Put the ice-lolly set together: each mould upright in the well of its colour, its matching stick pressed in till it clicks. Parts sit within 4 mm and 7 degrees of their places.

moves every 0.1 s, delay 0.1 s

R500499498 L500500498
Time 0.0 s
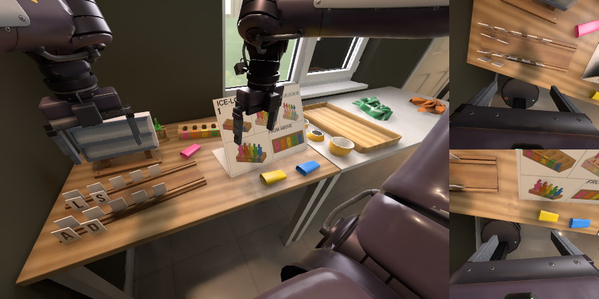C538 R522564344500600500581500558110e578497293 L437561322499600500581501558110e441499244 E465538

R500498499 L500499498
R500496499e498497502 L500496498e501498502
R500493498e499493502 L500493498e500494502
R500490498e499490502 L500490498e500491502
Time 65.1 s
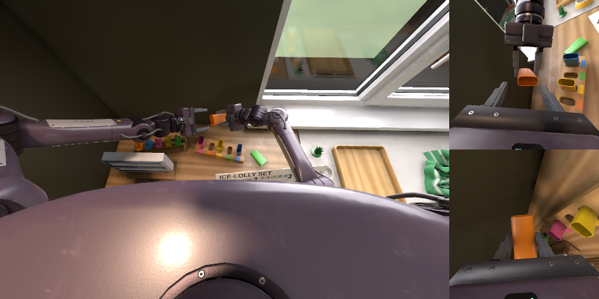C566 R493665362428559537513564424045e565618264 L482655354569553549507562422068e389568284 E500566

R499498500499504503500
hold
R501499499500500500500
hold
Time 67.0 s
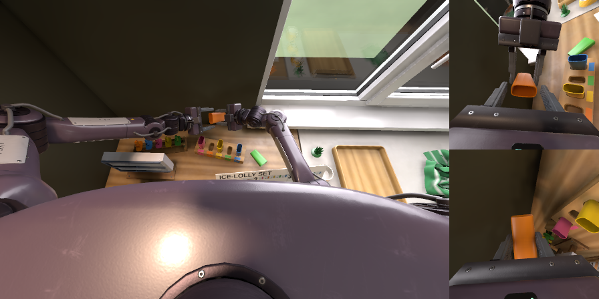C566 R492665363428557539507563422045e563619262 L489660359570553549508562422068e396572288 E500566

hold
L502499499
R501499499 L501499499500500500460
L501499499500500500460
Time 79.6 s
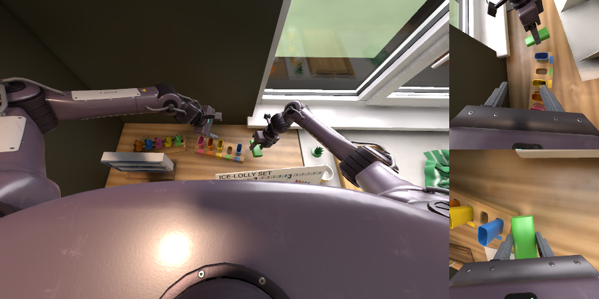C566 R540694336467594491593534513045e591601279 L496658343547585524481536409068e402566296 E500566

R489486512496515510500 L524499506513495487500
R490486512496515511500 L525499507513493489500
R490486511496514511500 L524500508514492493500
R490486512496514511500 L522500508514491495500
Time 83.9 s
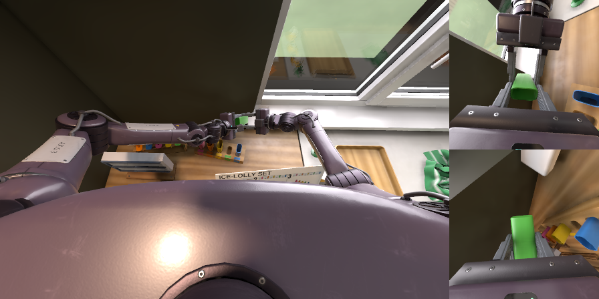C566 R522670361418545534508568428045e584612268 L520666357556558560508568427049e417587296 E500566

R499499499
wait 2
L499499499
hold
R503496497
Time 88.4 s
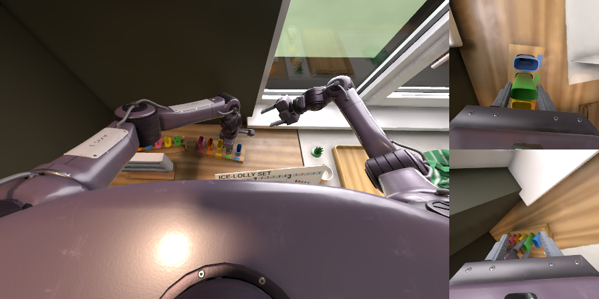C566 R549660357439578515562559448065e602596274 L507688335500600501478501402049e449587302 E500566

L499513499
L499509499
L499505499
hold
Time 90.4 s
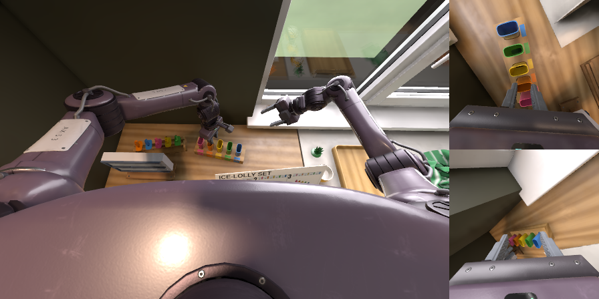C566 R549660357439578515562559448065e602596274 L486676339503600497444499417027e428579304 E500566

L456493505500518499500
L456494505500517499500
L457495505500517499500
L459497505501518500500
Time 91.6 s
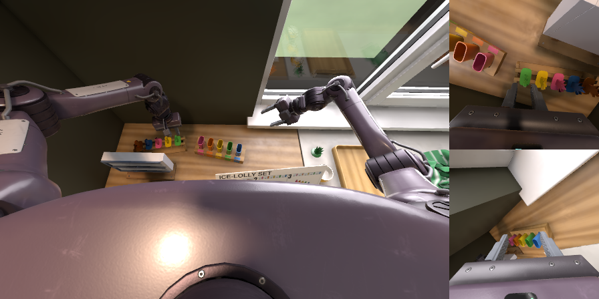C566 R550660357439578515562559448065e603596274 L440677346500600499402500481027e402567296 E500566

hold
L500501499501501500500
hold
R499499498
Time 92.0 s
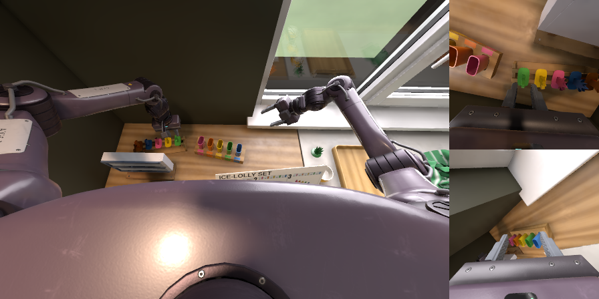C566 R550660357439578515562559448065e603596274 L439679346500600500401500487027e402567296 E500566

hold
hold
L501499499
hold
hold
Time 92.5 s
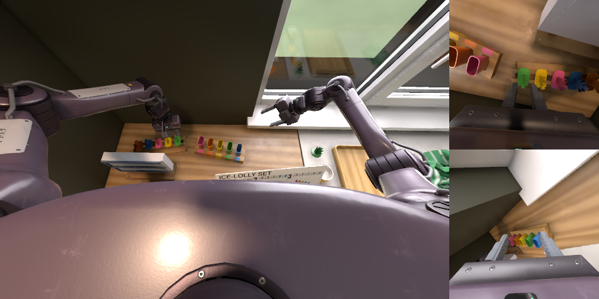C566 R550660357439578515562559448065e603596274 L439679346500600500401500487027e402567296 E500566

hold
L500509499
L500520499
L500526499500499500500
R500499499 L500526499500499500473
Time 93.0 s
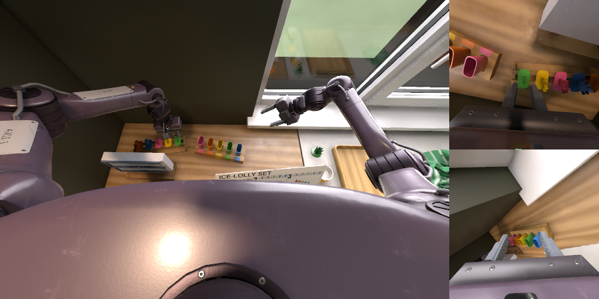C566 R550660357439578515562559448065e603596274 L439684346500600500401500487027e404570297 E500566

L501522498
L500515498
L499506499
hold
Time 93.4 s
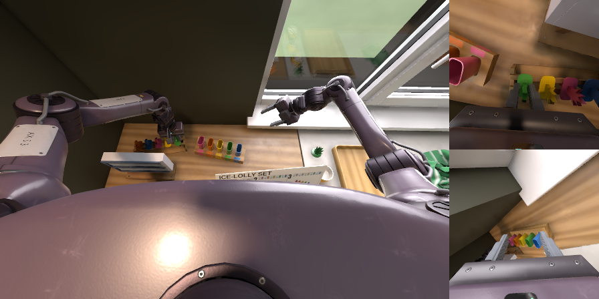C566 R549660357439578515562559448065e603596274 L440693346500600499401500486012e409576297 E500566

hold
hold
L500500499
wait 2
L500490499
L500478499
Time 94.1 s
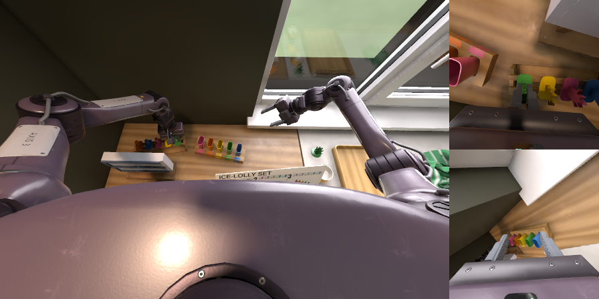C566 R550660357439578515562559448065e603596274 L440693346500600499401500486008e409576298 E500566

L500466499
L503459499500502500500
L517459498500505500500
L532464496500508500500
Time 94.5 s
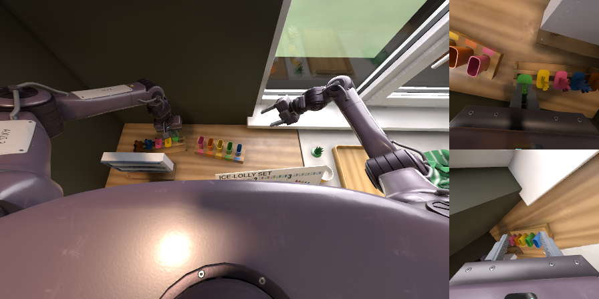C566 R550660357439578515562559448065e603596274 L441678346500600500401500488008e403569296 E500566

L543472496501509500500
L548479495500509500500e523493516
L550486493500508500500e529496518
L551490493500507500500
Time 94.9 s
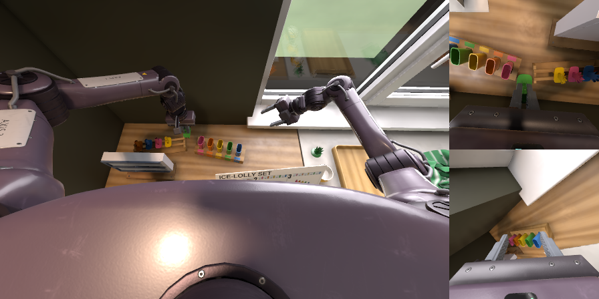C566 R550660357439578515562559448065e602596274 L460667345500600501400500501008e407564301 E500566

L551494491500507500500
L551495491500507500500
L551498489500506500500
L551501489500506500500
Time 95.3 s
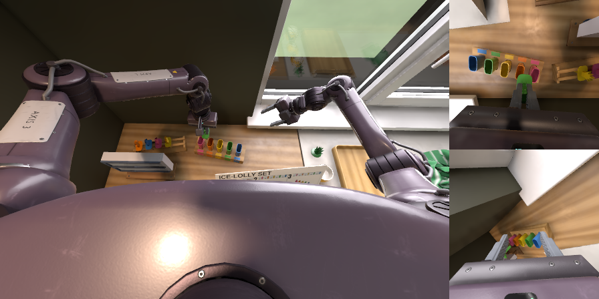C566 R549660357439578515562559448065e602596274 L483664341500600501401500512008e422564307 E500566

L549504488500506500500
L546505488500505500500
L535507490499504499500
L522508492499503499500
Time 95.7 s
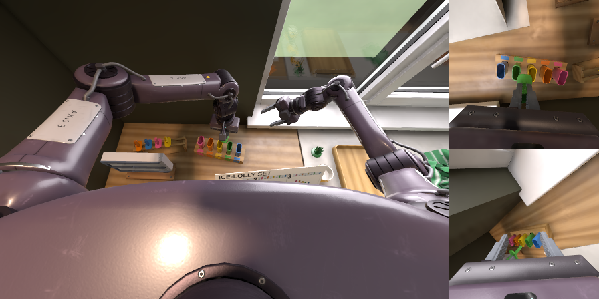C566 R549660357439578515562559448065e602596274 L504667337499600500402500520008e439567310 E500566

L509504496
L501500498
hold
hold
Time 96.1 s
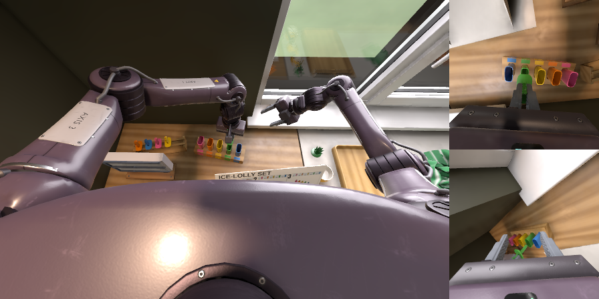C566 R549660357439578515562559448065e602596274 L508668335500600499402500522008e445569310 E500566

hold
hold
L499510499500501500500
L499521500501502501500
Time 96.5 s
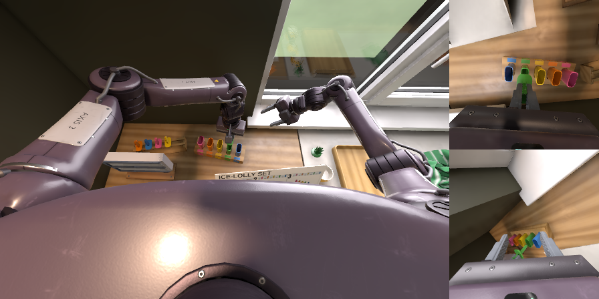C566 R549660357439578515562559448065e602596274 L508669336500600499402500522008e445569310 E500566

L499526499
L499525499
L498520498500500499500
L498513499
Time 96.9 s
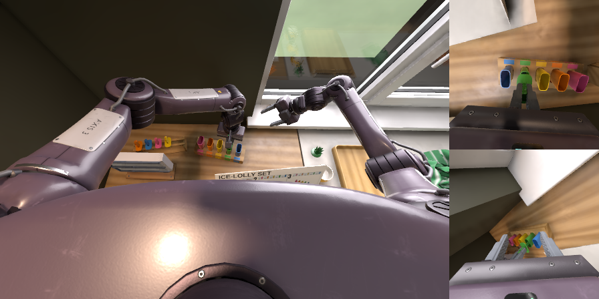C566 R549660357439578515562559448065e602596274 L508680336499600500403499523008e449574308 E500566

L499508499
L499505498
L499504498
L499504499
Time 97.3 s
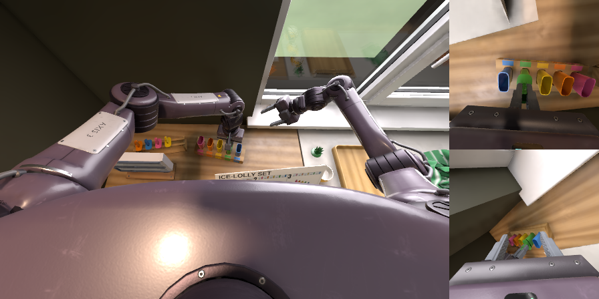C566 R549660357439578515562559448065e602596274 L508684335500600500403500523008e450577307 E500566

L499504499
L499504499
L499505499
L498505499
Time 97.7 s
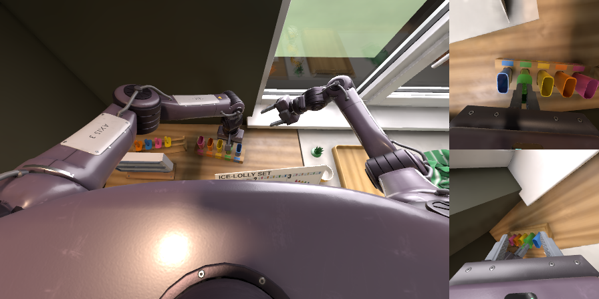C566 R549660357439578515562559448065e602596274 L508686336500600500403500523008e451578306 E500566

L499505499
hold
hold
hold
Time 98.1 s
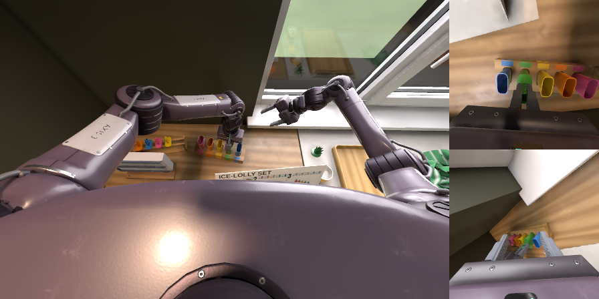C566 R549660358439578515562559448065e602596275 L508686336499600499403499524008e452578307 E500566

L499502499500500500519
L499500498
hold
L499498498
L499490498
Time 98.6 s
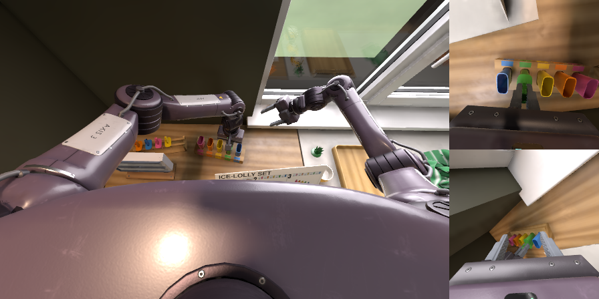C566 R549660358439578515562559448065e602596274 L508686336499600499403499524014e452578306 E500566

L498478499
L494467499499498499500
L488461499498496498500
L473469499496493498500e469482505
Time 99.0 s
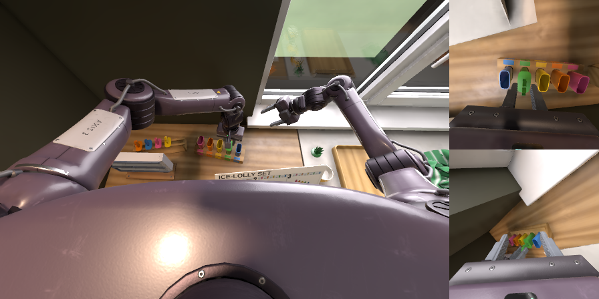C566 R549660357439578515562559448065e602596274 L507677336500600499403500522027e447574308 E500566

L458481499495491498500
L450491501495492498500
L449497502496493499500
L449501502497493500500
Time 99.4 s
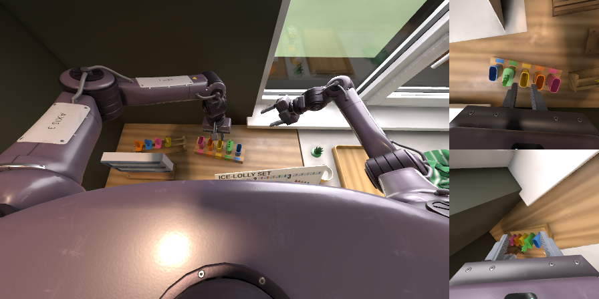C566 R549660357439578515562559448065e602596274 L489668336504600493401504510027e426568307 E500566

L450503502498493500500
L450504503499494500500
L450505504500495500500
L450506504500495501500
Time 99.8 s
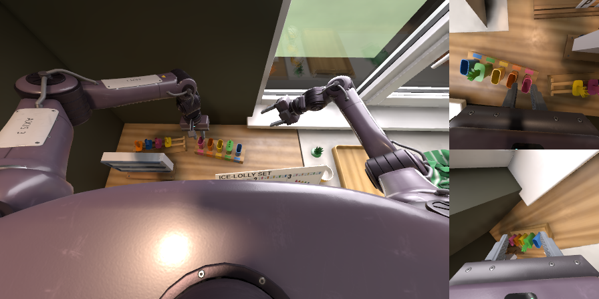C566 R549660357439578515562559448065e602596274 L470670338504599491400505501027e414567303 E500566

L449507505501495501500
L450508506502495501500
L451509506502494502500
L452510506503494502500
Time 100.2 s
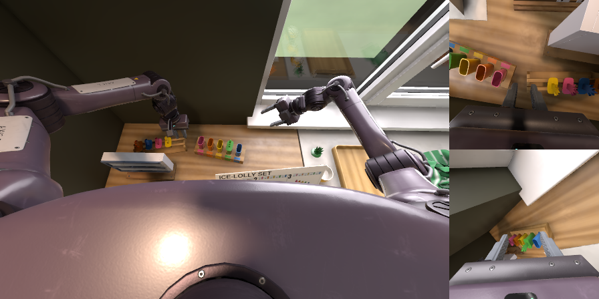C566 R550660357439578515562559448065e603596274 L448673341504600492400504493027e403566297 E500566

L455510507504495502500
L466510506505496503500e493499495
L479509503504497503500
L491505501
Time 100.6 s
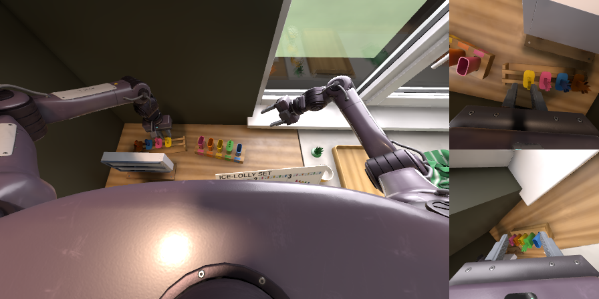C566 R550660357439578515562559448065e603596274 L430678344501600497401501486027e397566292 E500566

L497501499501499500500
hold
L500499499
L500501499
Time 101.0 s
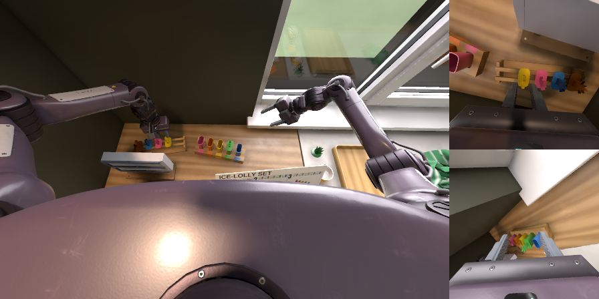C566 R550660357439578515562559448065e603596274 L427679344500600500401500484027e396566291 E500566

L501510499
L501519500
L501525499
L500526500501501500474
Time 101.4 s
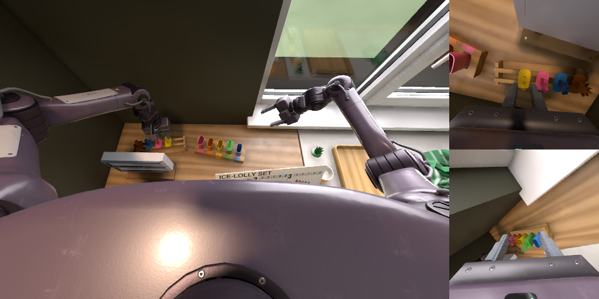C566 R550660357439578515562559448065e603596274 L427683345500600499401500484027e398569293 E500566

L500522499
L500514498
L500506498
L499502498
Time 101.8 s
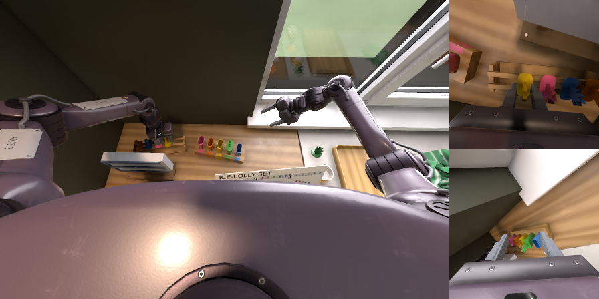C566 R550660357439578515562559448065e603596274 L428693345500600500401500485027e402574293 E500566

hold
hold
L500499499
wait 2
L500489499
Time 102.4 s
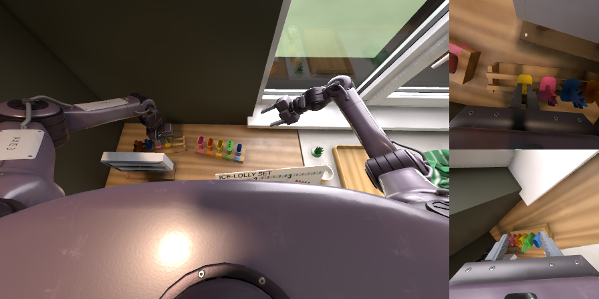C566 R550660357439578515562559448065e603596274 L427694345500600500401500485008e402574293 E500566

L500477499
L500467499500501501500
L504461499500503501500
L517460499500507502500
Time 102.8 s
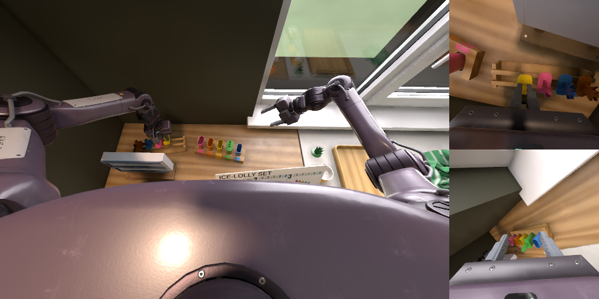C566 R550660357439578515562559448065e603596274 L427685345500600500401500485008e398570292 E500566

L531466498500512503500
L543475497500513503500
L549482497500512502500
L551487496500510502500e529497521
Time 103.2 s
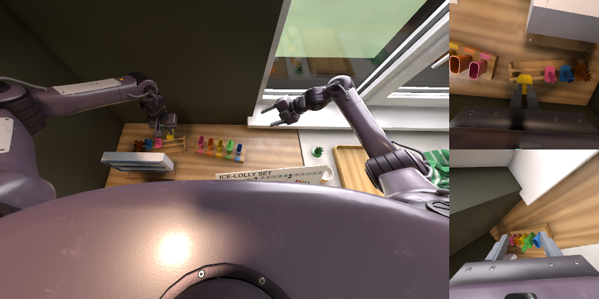C566 R550660357439578515562559448065e603596274 L439671345496600501400496500008e399563295 E500566

L551490495500508501500
L551494494499507500500
L551496494499506500500
L551497494500505499500
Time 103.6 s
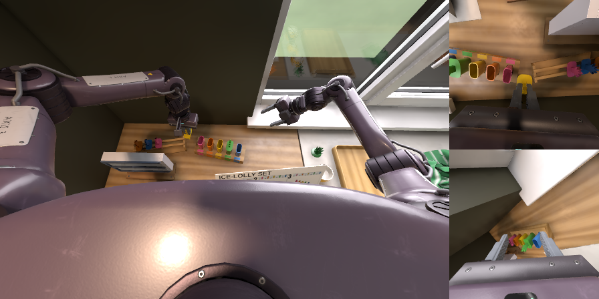C566 R549660357439578515562559448065e602596274 L462666343495600501401495513008e411563303 E500566

L551498493500505499500
L550501492499504498500
L547503492499502497500
L535505493500501497500
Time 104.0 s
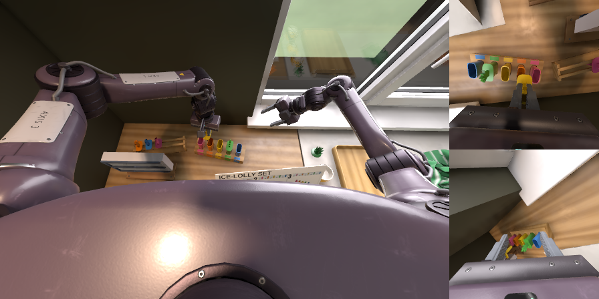C566 R549660357439578515562559448065e602596274 L484666340496600501402496521008e427566308 E500566

L522507495500500497500
L510505497
hold
hold
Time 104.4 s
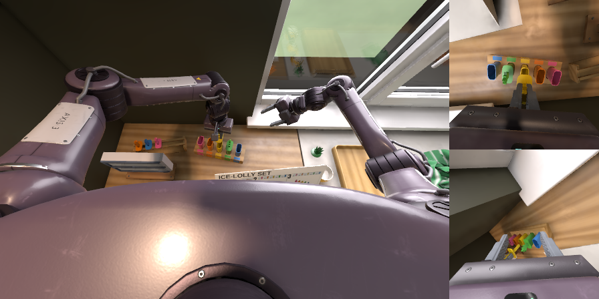C566 R549660357439578515562559448065e602596274 L495669338500600500402500521008e434569309 E500566

hold
hold
hold
hold
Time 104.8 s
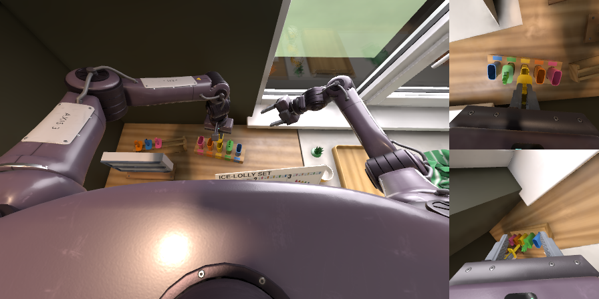C566 R549660357439578515562559448065e602596274 L496669338500600500402500521008e435569309 E500566

L498499499
hold
hold
hold
L498510499
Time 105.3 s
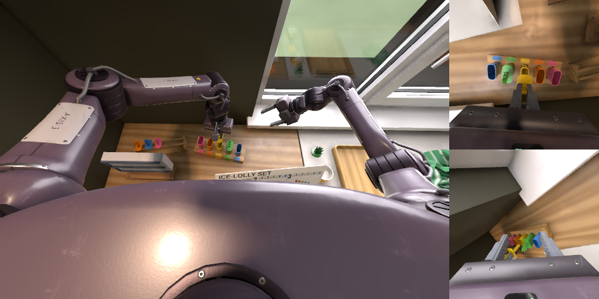C566 R549660357439578515562559448065e602596274 L495669338500600500402500521008e434569309 E500566

L498521499501501499500
L498526498
L499525499
L499521498
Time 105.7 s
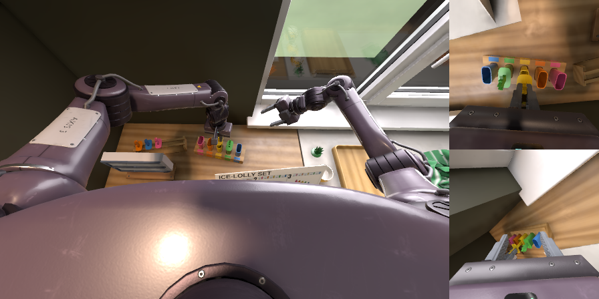C566 R549660357439578515562559448065e602596274 L495678338500600501402500522008e436573308 E500566

L499513499
L499507499
L499505499
L499504498
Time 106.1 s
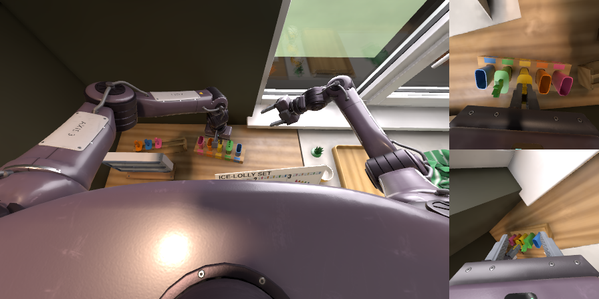C566 R549660357439578515562559448065e602596274 L495684338501600501402500522008e438576307 E500566

L499504498
L499504499
L499505499
L499505499
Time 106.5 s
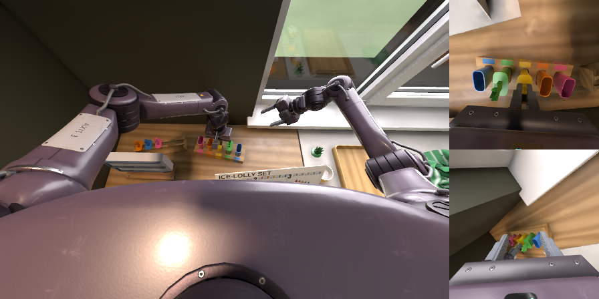C566 R549660357439578515562559448065e602596274 L495686338501600501402500522008e439577306 E500566

L498505499
L498505499
hold
hold
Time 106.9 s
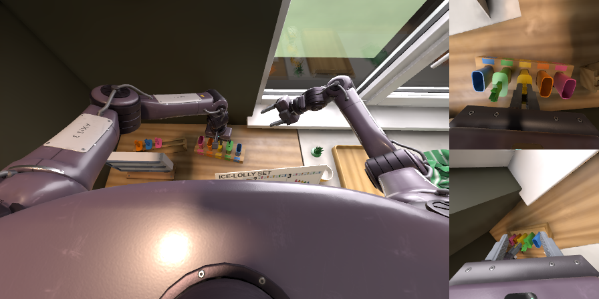C566 R549660358439578515562559448065e602596275 L495686339501600501402500522008e439578307 E500566

L499502499500500500519
L499500499
hold
L498498499
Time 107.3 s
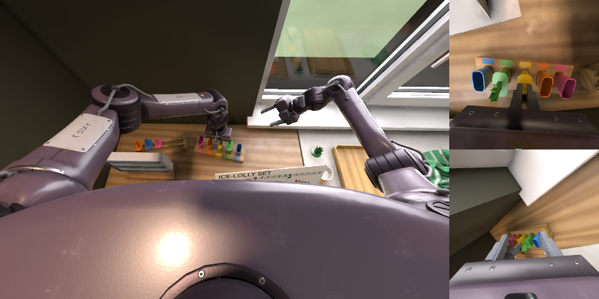C566 R549660358439578515562559448065e602596275 L495686339500600500402500522008e439578307 E500566

L498488499
L498476499e493485505
L492464498498497499500
L482459497496494498500
